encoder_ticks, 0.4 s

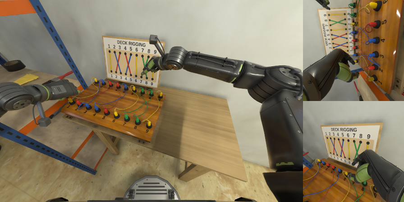R joints 98 27 -90 92 60 -46 104, 603 42 239, 13 70 -70, 99 -15 3, 16, tips 15 25 125, 15 68 125, 6 44 74, -10 40 66, -22 39 60. L joints 82 91 -80 122 61 -42 -24, 483 408 171, 56 46 -69, -63 78 2, 16, tips 15 -25 125, 15 -69 125, 7 -43 72, -10 -41 63, -22 -40 58. Torso joints 410. Base. Head 0 46. Camera 103 2 520, 70 0 -72, 0 -100 0
3157,2360,1019,3096,2727,1526,3229,16,15,25,125,15,68,125,6,44,74,-10,40,66,-22,39,60,2980,3086,1141,3436,2744,1569,1775,16,15,-25,125,15,-69,125,7,-43,72,-10,-41,63,-22,-40,58,410,0,0,2048,2048,2570

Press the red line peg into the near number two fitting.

3157,2359,1019,3095,2726,1526,3229,15,15,25,124,15,68,125,6,44,74,-10,40,66,-21,39,60,3027,3087,1212,3459,2830,1467,1746,15,15,-25,125,15,-68,125,7,-43,74,-10,-41,65,-21,-40,59,410,0,0,2048,2047,2569
